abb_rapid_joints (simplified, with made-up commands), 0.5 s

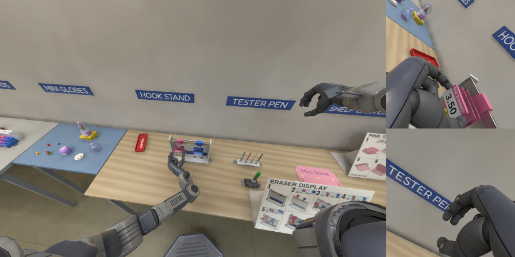R joints 97 88 -59 111 74 -69 28, 453 -443 553, 32 -7 -94, 91 -23 33, 27, tips 16 26 124, 23 67 126, 7 67 125, -10 40 66, -21 39 59. L joints -13 20 -52 47 104 80 28, 553 51 177, 98 -21 -4, -21 -98 0, 30, tips 15 -15 124, 15 -74 125, 7 -45 63, -10 -43 56, -22 -42 51. Torso joints 787. Base. Camera 114 -9 830, 70 -6 -71, -8 -100 0
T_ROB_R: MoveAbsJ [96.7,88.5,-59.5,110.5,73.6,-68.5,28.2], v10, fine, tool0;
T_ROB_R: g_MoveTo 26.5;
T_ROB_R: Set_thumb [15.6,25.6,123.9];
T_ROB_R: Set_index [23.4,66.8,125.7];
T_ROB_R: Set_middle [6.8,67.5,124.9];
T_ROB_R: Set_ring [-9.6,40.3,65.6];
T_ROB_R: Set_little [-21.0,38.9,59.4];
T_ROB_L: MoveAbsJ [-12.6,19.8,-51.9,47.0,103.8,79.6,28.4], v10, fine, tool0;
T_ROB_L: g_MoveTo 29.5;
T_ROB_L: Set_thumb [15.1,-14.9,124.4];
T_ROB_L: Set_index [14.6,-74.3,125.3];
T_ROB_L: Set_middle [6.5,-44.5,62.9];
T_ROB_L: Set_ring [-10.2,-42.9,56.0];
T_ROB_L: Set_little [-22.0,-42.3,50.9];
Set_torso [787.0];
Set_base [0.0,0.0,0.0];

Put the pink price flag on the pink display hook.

T_ROB_R: MoveAbsJ [96.8,88.4,-59.5,110.5,73.7,-68.5,28.1], v10, fine, tool0;
T_ROB_R: g_MoveTo 26.4;
T_ROB_R: Set_thumb [15.6,24.9,123.6];
T_ROB_R: Set_index [23.4,66.7,125.7];
T_ROB_R: Set_ring [-9.6,40.3,65.4];
T_ROB_R: Set_little [-21.6,38.7,59.4];
T_ROB_L: MoveAbsJ [-12.4,20.1,-51.6,47.2,104.3,78.8,27.0], v10, fine, tool0;
T_ROB_L: g_MoveTo 32.0;
T_ROB_L: Set_thumb [14.8,-12.6,124.4];
T_ROB_L: Set_index [14.1,-76.9,125.6];
T_ROB_L: Set_middle [6.5,-44.0,63.5];
T_ROB_L: Set_ring [-10.6,-42.4,55.8];
T_ROB_L: Set_little [-21.5,-41.9,51.2];
